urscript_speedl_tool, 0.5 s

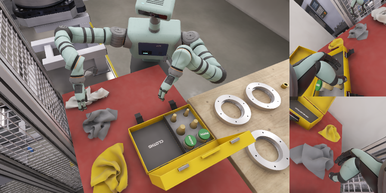R -268 690 455, 0 100 0, 7 0 -100, 32, tips 13 19 104, 18 61 105, 3 65 105. L 111 649 487, 1 100 0, 55 0 84, 29, tips 13 -18 105, 18 -61 105, 3 -60 105. Base. Camera 792, 2 81 59, 100 -3 0

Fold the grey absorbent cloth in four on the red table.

speedl(in_tool([0.004, 0.004, 0.096, 0.00, 0.00, -0.08]), a=5) # right
rq_move(141) # right
set_thumb([-0.002, -0.032, 0.006]) # right
set_index([0.000, 0.020, 0.002]) # right
set_middle([0.000, 0.005, 0.002]) # right
speedl(in_tool([0.134, -0.037, -0.017, 0.00, -0.01, 0.20]), a=5) # left
rq_move(161) # left
set_thumb([0.000, 0.000, 0.000]) # left
set_index([0.000, 0.000, 0.000]) # left
set_middle([0.000, 0.000, 0.000]) # left
set_base([0.000, 0.000, 0.000])
